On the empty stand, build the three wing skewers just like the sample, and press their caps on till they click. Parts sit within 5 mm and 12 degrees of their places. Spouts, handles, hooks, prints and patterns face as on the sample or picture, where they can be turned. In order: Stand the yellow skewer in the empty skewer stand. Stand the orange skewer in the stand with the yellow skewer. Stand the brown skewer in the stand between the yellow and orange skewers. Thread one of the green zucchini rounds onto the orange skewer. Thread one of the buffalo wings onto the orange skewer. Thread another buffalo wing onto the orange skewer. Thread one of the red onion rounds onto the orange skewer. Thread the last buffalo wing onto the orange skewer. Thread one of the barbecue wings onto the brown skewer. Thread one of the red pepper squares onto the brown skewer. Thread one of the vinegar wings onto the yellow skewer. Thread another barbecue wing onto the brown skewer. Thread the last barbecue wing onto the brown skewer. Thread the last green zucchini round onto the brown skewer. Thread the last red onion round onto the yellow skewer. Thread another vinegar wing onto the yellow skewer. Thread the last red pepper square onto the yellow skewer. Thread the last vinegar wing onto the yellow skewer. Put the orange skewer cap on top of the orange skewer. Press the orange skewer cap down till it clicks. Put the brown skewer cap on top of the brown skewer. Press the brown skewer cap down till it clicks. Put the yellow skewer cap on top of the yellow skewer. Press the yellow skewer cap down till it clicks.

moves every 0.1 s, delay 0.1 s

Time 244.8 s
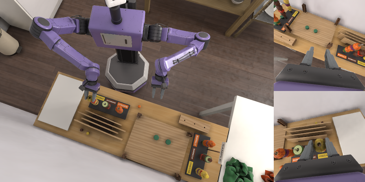C577 R426777299478574436406500533040e375704381 L531766301492574434401500512039e600748387

R500535500
R499529500
R500518500
hold
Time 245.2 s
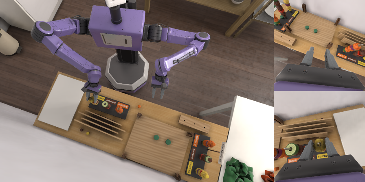C577 R426787299478574436406500533040e377707376 L531766301492574434401500512039e600748387

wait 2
R499503500
hold
R500500499500500500500
hold
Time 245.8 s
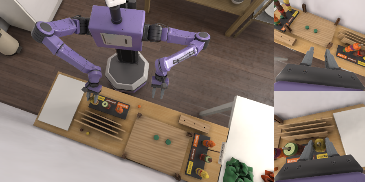C577 R426788299478574436405500533040e377707376 L531766301492574434401500512039e600748387

hold
hold
R500500500
hold
hold
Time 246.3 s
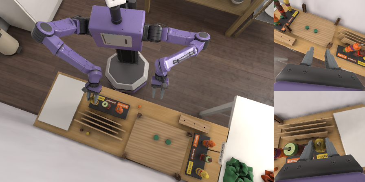C577 R426788299478574436405500533040e377707376 L531766301492574434401500512039e600748387

hold
R500500500500500500514
hold
hold
hold
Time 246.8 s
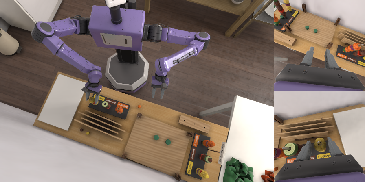C577 R426788299478574436406500533054e377707376 L531766301492574434401500512039e600748387

R500498501
R500489504501500499500
R501477507 L498502500
R499461512 L493511498
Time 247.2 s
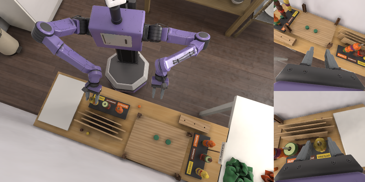C577 R426787299478574436405500533054e377707376 L531766301492574434401500512039e600748387

R495450517501499500500e485488531 L486523496
R482450521500497500500e469495539 L478538494
R466458523500494500500e454508544 L472549492500500500497
R451473523500492500500e441523547 L468556491
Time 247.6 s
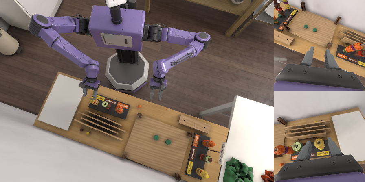C577 R425773304479574437405500532054e373703385 L528771300492574434401500512039e599746385

R441487522501491500500e432544546 L466558491
R437497521501490500500e429566544 L466559491
R435502520500490501500e435579544 L467560491500501500497
R435503519500491501500e445588545 L467560491
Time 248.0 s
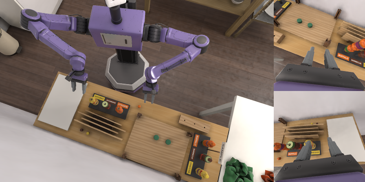C577 R408766311485574435403501523054e352714400 L518789297493574434401500511036e595740375

R438503519500492501500 L468557491
R446499518500494500500 L471549493
R458496515 L477538494
R474495510 L486523496
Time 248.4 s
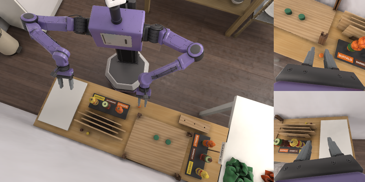C577 R389767317492574434401500513054e337740414 L508808294492575434401501512033e585737361

L493512498
R496499502
L500501500
hold
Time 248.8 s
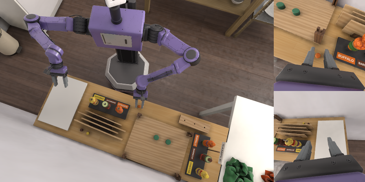C577 R382766319493574433401501511054e335748418 L504814293492574434401500512033e581738356

hold
hold
hold
L501509500
L500518500
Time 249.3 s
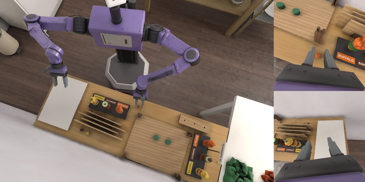C577 R382766319492574433401500512054e335748418 L504814293492574434401500512033e581738356

L500526500
L500526500
L500519500
hold
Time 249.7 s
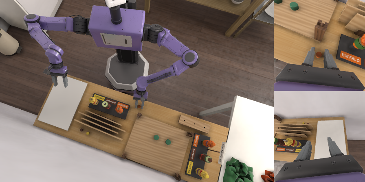C577 R382766319492574433401500512054e335748418 L504821293492574434401500512033e580741354

hold
L500500500500500500476
hold
L500500500
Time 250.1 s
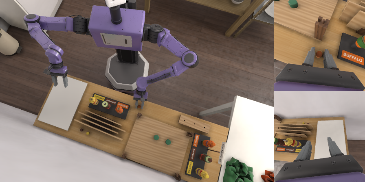C577 R382766319492574433401500512054e335748418 L504823293492574434401500512020e579742353

hold
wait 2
L499488500
L498475500
L491458500
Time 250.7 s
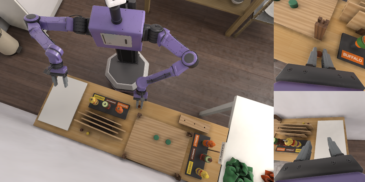C577 R382766319492574433401500512054e335748418 L504821293492574434401500512020e579742353

L484448500
L476443499
L471441499
L468442499
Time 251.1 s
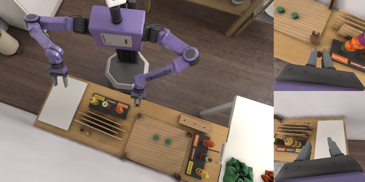C577 R382766319492574433401500512054e335748418 L499805293492574434401500512020e578735355

L467441499
L467441499
L466442499
L462447499
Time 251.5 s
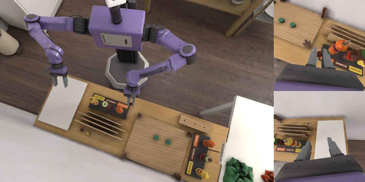C577 R382766319492574433401500512054e335748418 L489787292492575434401500512020e572726354

L458454498
L458469498
L462483499
L474494500
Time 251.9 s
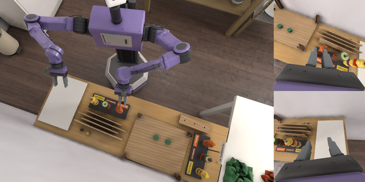C577 R382766319492574433401500512054e335748418 L476773292492575434401501512020e561718352

hold
hold
hold
hold
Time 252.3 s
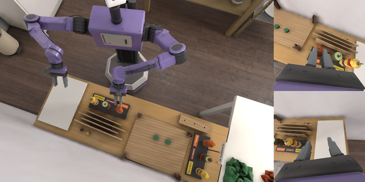C577 R382766319492574433401500512054e335748418 L471772292492575434401500512020e555716350

hold
hold
L499500491
L499500484
L498501478
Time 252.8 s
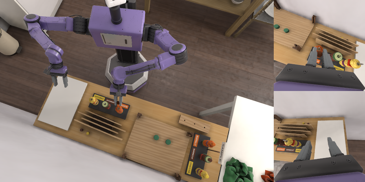C577 R382766319492574433401500512054e335748418 L471772291492574434401500512020e555716350

L498502478
L498503484
L499503491
L500504496
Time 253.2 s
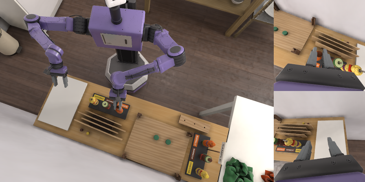C577 R382766319492574433401500512054e335748418 L471773284492575434401500512020e553718348

L500506499
L500510500
L500513500
L500515500
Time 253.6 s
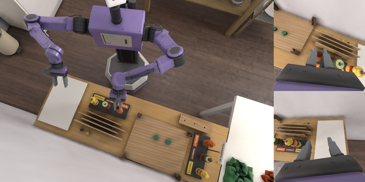C577 R382766319492574433401500512054e335748418 L471775284492575434401500512020e553719347

L500514500
L500510501
hold
hold
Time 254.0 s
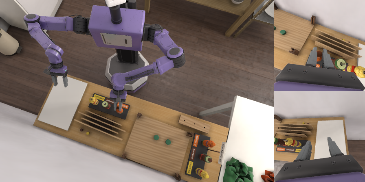C577 R382765320492574433401500512054e335748418 L470778284492574433401500512020e553720346

hold
L500501498500500500500
hold
hold
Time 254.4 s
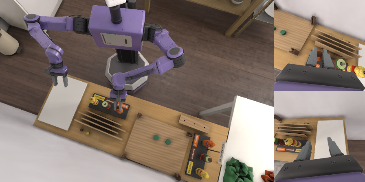C577 R382766319492574433401500512054e335748418 L470777284492573433401500512020e553720347

hold
hold
L500500500
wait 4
L500500500500500500512
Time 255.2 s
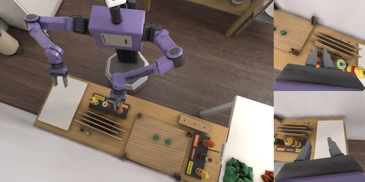C577 R382766319492574433401500512054e335748418 L470777284492574433401500512020e553720347

hold
hold
hold
L501498500
L501493500501499500500
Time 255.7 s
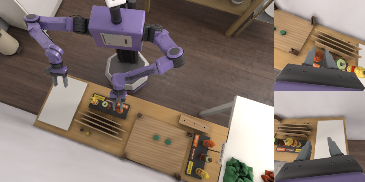C577 R382766319492574433401500512054e335748418 L470777284492574433401500512032e553720347

L502487500
L501482500
L500482500
L500487500
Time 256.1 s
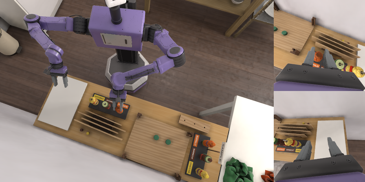C577 R382766319492574433401500512054e335748418 L471774284492574433401500512032e553718347

hold
hold
L500499500500500500468
L500500500
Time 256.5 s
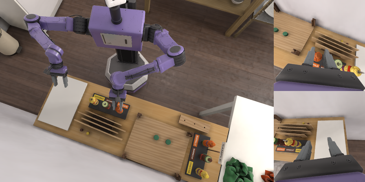C577 R382766319492574433401500512054e335748418 L471771284492574433401500512031e553717348

hold
hold
L500502500
L500505500
L500509500
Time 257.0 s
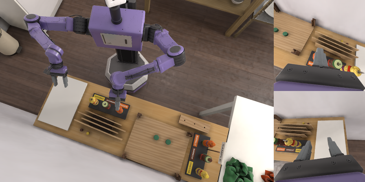C577 R382766319492574433401500512054e335748418 L471771284492574433401500512000e553717348

L500512500
L500513500
L500513500
L501515500
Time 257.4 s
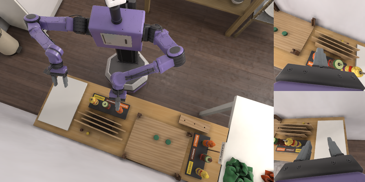C577 R382766319492574433401500512054e335748418 L470773284492574433401500512000e553718347

hold
L501515498
hold
hold
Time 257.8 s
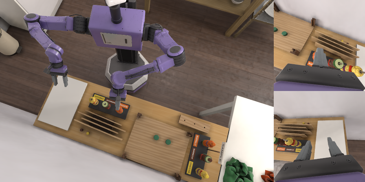C577 R382765320492574433401500512054e335748418 L470774284492573432401500512000e553718347

hold
hold
L501517497
L501519497
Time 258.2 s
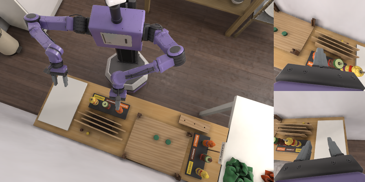C577 R382765320492574433401500512054e335748418 L470774284492572432401500512000e553718347

hold
hold
L501520496
hold
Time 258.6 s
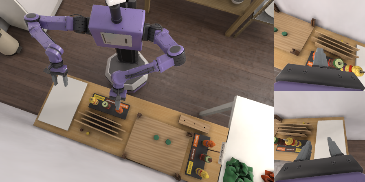C577 R382765320492574433401500512054e335748418 L470774285492572431401500512000e553719347

hold
L501522496
L501525496
hold
hold
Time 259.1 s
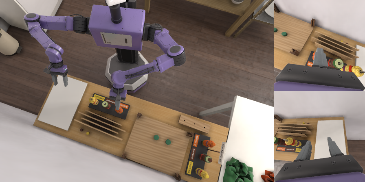C577 R382765320492574433401500512054e335748418 L470774285491571430401500512000e553719347

L501525495505500499500
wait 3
L502527495
L502528495
hold
hold
